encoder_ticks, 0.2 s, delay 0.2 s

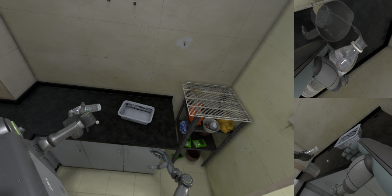R joints 25 -1 53 84 -78 -19, 560 36 143, -55 81 -21, 83 56 0, 94, tips 18 0 148, 25 112 149, 5 112 149, -15 113 145, -32 110 129. L joints -6 28 111 152 92 56, 438 660 232, 44 89 6, 22 -17 96, 6, tips 15 -34 146, 25 -62 148, 5 -54 146, -14 -65 144, -33 -83 129. Torso joints 887. Camera 199 -145 1038, 58 45 -68, 68 -72 10
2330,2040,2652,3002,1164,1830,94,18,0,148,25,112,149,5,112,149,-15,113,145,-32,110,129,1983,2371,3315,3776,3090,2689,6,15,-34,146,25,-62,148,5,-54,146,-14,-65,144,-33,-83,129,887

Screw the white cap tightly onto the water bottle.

2330,2040,2652,3002,1164,1829,95,18,-1,148,25,113,150,5,112,149,-15,112,145,-33,114,127,1973,2378,3323,3789,3063,2741,0,19,-49,143,24,-53,145,5,-54,146,-14,-64,143,-33,-82,129,887
